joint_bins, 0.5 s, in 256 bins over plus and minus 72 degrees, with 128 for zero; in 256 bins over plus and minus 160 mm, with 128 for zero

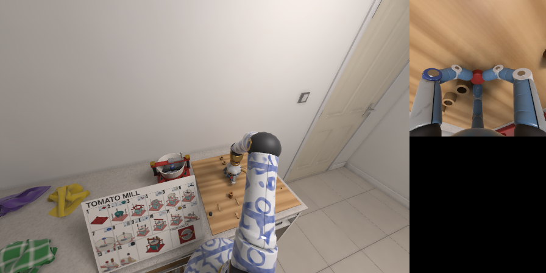R joints 34 44 13 95 -12 42 -116, 516 -209 892, 1 1 -100, -18 98 1, 20, tips 0 -19 131, 15 8 130, -15 9 131. Torso joints 579. Base. Camera 24 125 1621, 78 -24 -57, -30 -96 0

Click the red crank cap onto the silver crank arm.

121 117 127 128 134 139 134 9 128 126 130 131 130 131 125 130 131 128 128 128 128
